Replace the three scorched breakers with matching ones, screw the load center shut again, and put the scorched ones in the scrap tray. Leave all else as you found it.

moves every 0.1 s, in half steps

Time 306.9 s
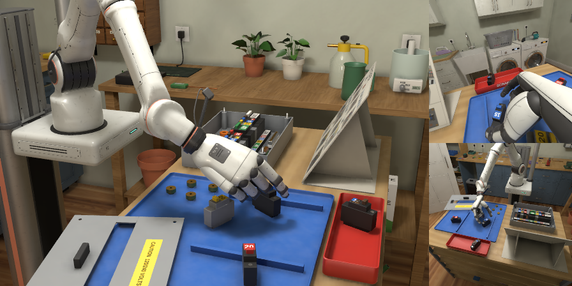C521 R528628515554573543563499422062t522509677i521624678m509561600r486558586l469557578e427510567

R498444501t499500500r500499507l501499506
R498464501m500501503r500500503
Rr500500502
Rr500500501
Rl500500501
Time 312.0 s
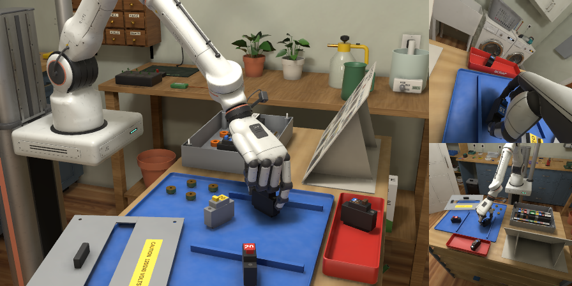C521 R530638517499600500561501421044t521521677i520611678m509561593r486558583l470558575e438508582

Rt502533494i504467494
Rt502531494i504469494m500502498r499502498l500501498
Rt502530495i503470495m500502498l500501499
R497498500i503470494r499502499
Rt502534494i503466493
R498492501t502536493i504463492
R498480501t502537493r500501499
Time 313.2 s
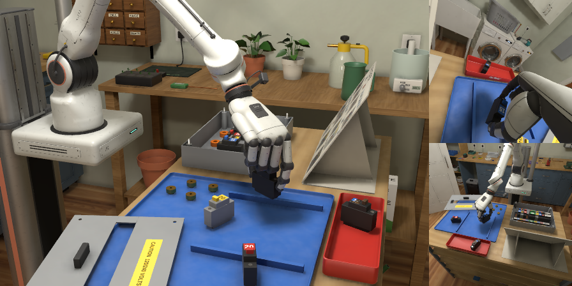C521 R529626516500600500561500421046t521521677i522611678m509564589r486561579l469559572e432504585

R497484500
hold
hold
Rt503537492i503463491
hold
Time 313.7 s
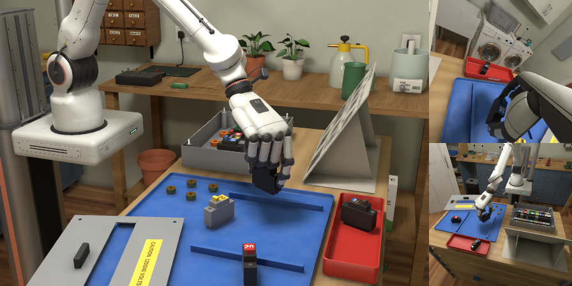C521 R529623516499600500561501421046t521521677i522611678m509564589r486561579l469559572e431503586

hold
R498478501
R497458505500504500500
R484446519500516500500
R470454536500532500500
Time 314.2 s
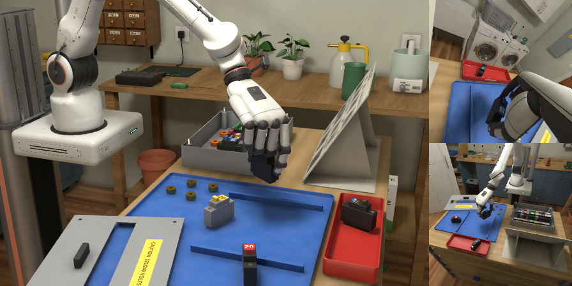C521 R527615519500600500554500416046t521521677i522611678m509564589r486561579l469559572e428501589

R457472554500550500500t503536493i503464492
R447490568498562501500
R445498580500572503500
R448498591500580503500t503535493i505465493
R459500600500584506500t503534493i505466493
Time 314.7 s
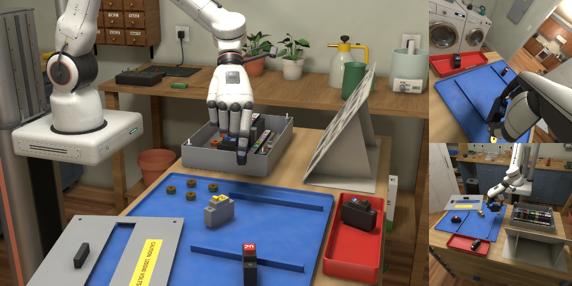C521 R515613537502600500500500400046t522521677i520611678m509564589r486561579l469559572e424497599

R472500607501586504500t503533494i505467494
R489500611502584506500i504466493
R499500611502582506500t502535493
R506502613504582505500i503465492
R507502611504580502500
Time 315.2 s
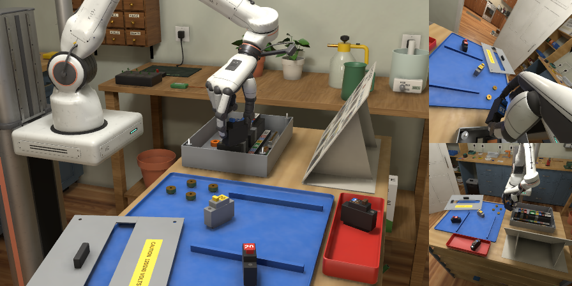C521 R513612569501600498423500436046t522521677i521611678m509564589r486561579l469559572e439504605

R508502609504578502500t502536493i503464492
R506502610504580502500
R506502610504580502500
R505500608506580500500
R506498600504574499500t502534493i505466493
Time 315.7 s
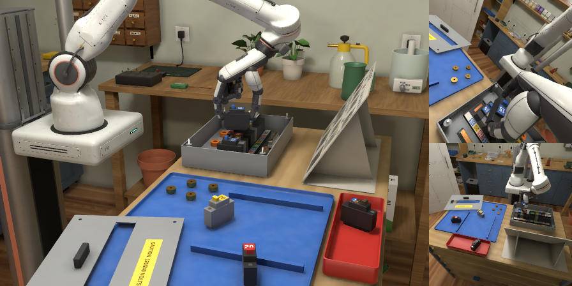C521 R515613599500600498400500505046t522521677i520611678m509564589r486561579l469559572e451513607

R504500586504564499500
R502508561504546499500t502533494i505467493
R499514533504524499500
R497512513506510498500t502535493i504465492
hold
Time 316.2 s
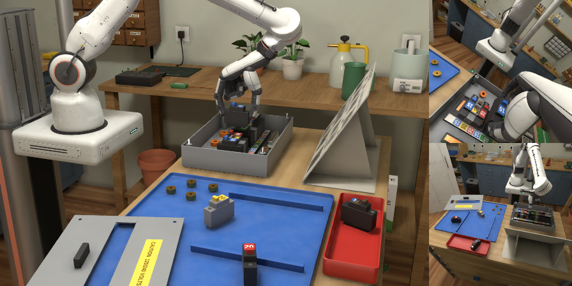C521 R516615610500600499406500534046t522521677i522611678m509564589r486561579l469559572e453514608

R497498500t502537493i504463492
R497498500503500500500
hold
Rt502536493
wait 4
R496498498
hold
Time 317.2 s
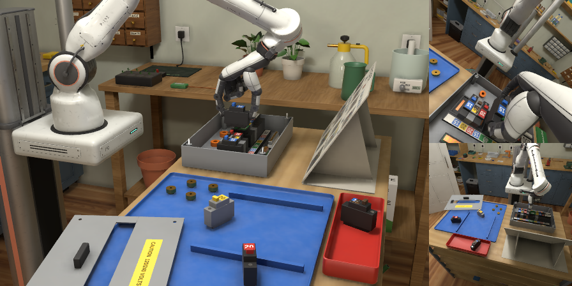C521 R516615610500600501406499534046t522521677i522611678m509564589r486561579l469559572e453514607

hold
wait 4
R499508498505502496500
R500516497509502492500
R499518493510502494500t503537493
R496514493512500495500
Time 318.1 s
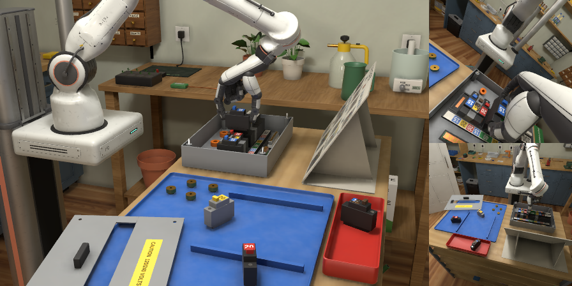C521 R516618610503600506406501535046t522521677i522611678m509564589r486561579l469559572e452514606

R494512492513500494500
R495506494515500493500
R495504494513500494500
R496504495513500494500
R496502495510500497500
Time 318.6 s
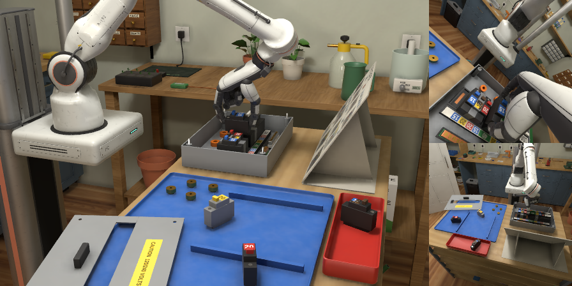C521 R516621610508598518406501535046t522521677i522611678m509564589r486561579l469559572e451513603

R495500494506500498500
R495500494
R495500494
hold
R497500497
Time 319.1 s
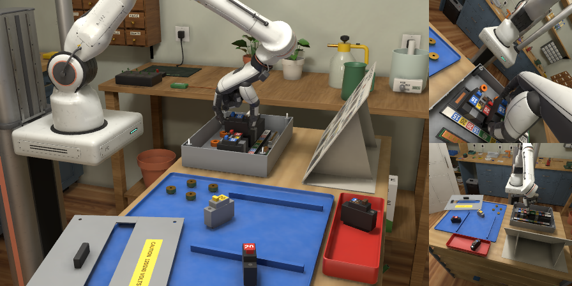C521 R516622609509597521406501535046t522521677i522611678m509564589r486561579l469559572e451513601

R497500497498500501500
R499502498494500502500
R500504503488500502500
R499504508484500503500
R498504510483500501500t504537493i503464492
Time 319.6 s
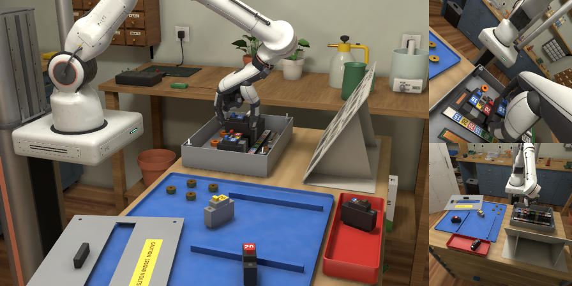C521 R516623609507599514406502535046t521521677i522611678m509564589r486561579l469559572e452513603

R496504508482500500500
R497500505
R497498503496500498500
Rt504536493i505465493
hold
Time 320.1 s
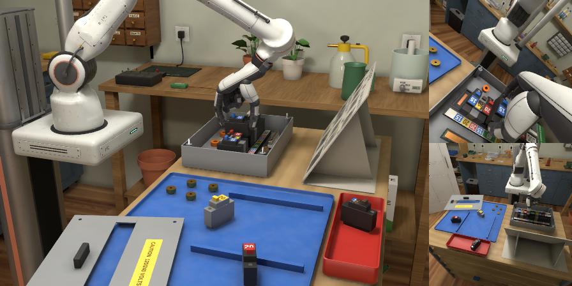C521 R516624610507600505406505535046t522521677i521611678m509564589r486561579l469559572e451513606

R499498498500500500500t503535493i504466493
R499502498494500500500
R498508501492500499500t503536493i503464492
R498510504492500499500
R497510503
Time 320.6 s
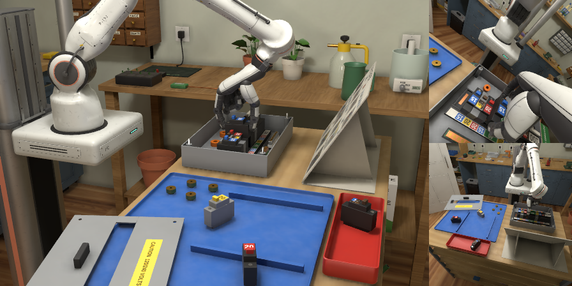C521 R516626610507600500406507534046t522521677i520611678m509564589r486561579l469559572e452513607

R497506500
Rt503535493i505466493
R497498500500500500500
hold
R499500498t503536493i504464492
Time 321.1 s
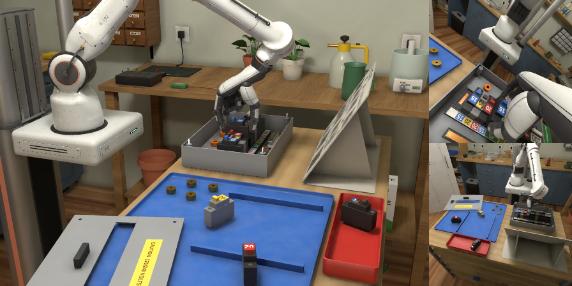C521 R516627611507600499406507534046t522521677i522611678m509564589r486561579l469559572e452513608

R499508498
R499518498t502537492
R499522498
R499518498
R496514498
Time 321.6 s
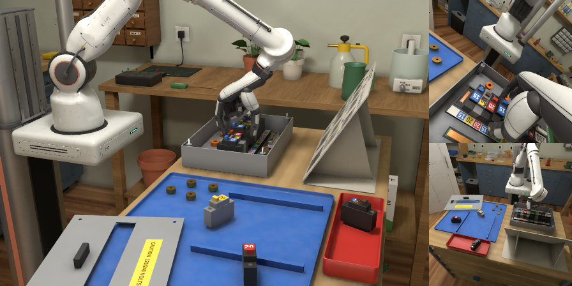C521 R517631611507600499406507534046t522521677i522611678m509564589r486561579l469559572e454515607

R496510498
R494506500
R493502501
R493500501
R494500500
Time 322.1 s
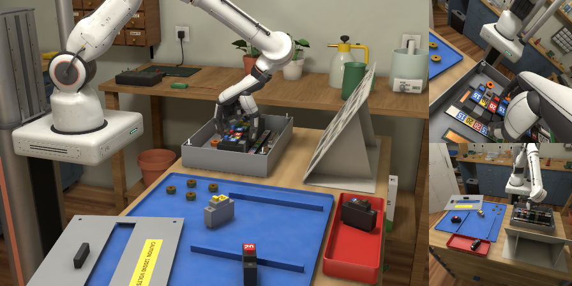C521 R516634611507600499406507534046t522521677i522611678m509564589r486561579l469559572e454515608

R499502498501500504500
R502504499504500507500
R503508497504500507500
R502506496502500506500t503536493i503464492
R500502497
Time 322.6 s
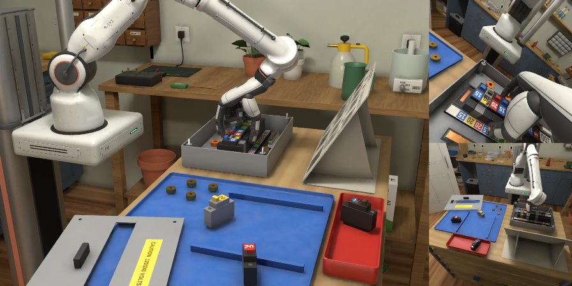C521 R516635611502600501406501534046t522521677i522611678m509564589r486561579l469559572e458519607

hold
hold
R499506498
R499512498
R497518497
R497524497
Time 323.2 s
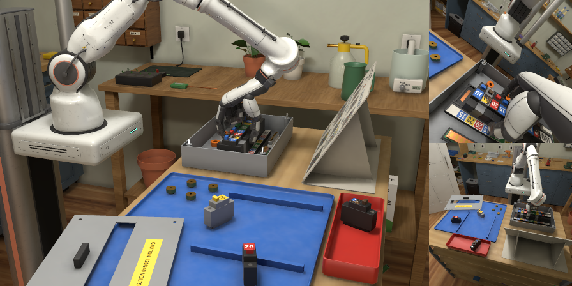C521 R516636611502600501406501535045t522521676i521611678m509564589r486561579l469559572e459520607

hold
R499522498t503539492i505460491
Rt503540491i505458490
Rt503541491
R499522498500500500500
R499514498
R499506498
R499498498499500498500t503539491i505459490
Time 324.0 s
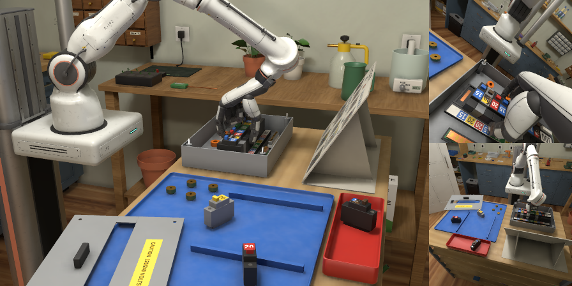C521 R516636610502600501406502535045t521521677i521611678m509564589r486561579l469559572e458520607

R499492498i505460491
R499492498t503537492i505462491
Rt503536493i505463492
Rt502534493i504464492
Rt502533494i504466493
Rt501525496i502474496
R499496498t500509499i501491499
R499498498t500499500i500501500
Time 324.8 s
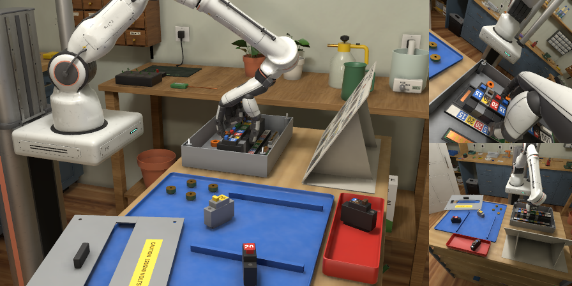C521 R516636611502600501406502535046t521521677i521612678m509564589r486561579l469559572e458519607

Rt500499500
Rt500498500i500501500
R497496500t500498500i500501500
R497490500t500493500i500504500m500499503r500499502l500499502
R497472500t500490500i501511500m500499508
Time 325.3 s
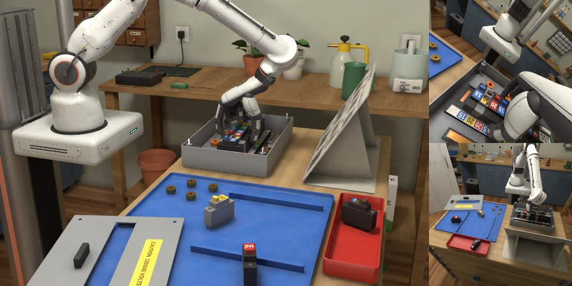C521 R516634611503600501406502535054t521515677i521617678m509564590r486560580l469559573e458519607

R499454498m500499508r500497508l501497507
R497438497t500496500i500504500m500500509r500498506l501499504
R496432498i500499500m500499508l501498508
R497436500m500499507r500500503l501499506
R497450500r500500503
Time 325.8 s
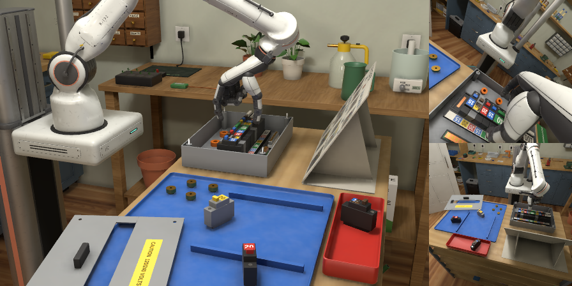C521 R516618611503600501406503535062t521509677i521623678m509562604r486558588l469556583e452513607

R499472498m500500502r500500503
Rr500500503l500500501
R497500500t500501500r500500503
Rr500500503
R495498497r500499502
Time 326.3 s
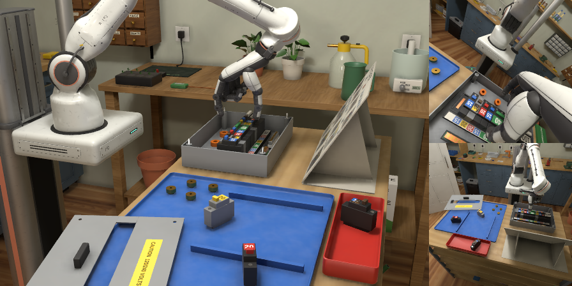C521 R516616611503600501406502535062t521510677i521623678m509562605r486558593l469556584e451513607

R491498484
R487498466500500503500
R480506449
R477514441498500504500
R482522457
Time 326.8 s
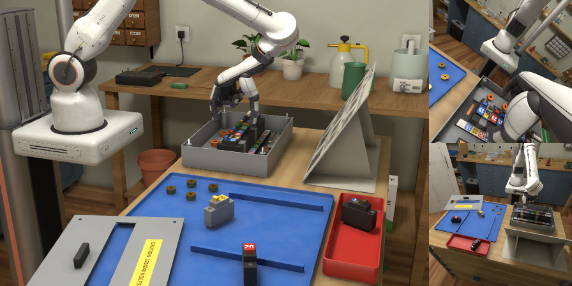C521 R513617601501600500406501535062t521510677i521623678m509562605r486557594l469556584e451512604

R491526484
R497518497
hold
hold
R496498498
hold
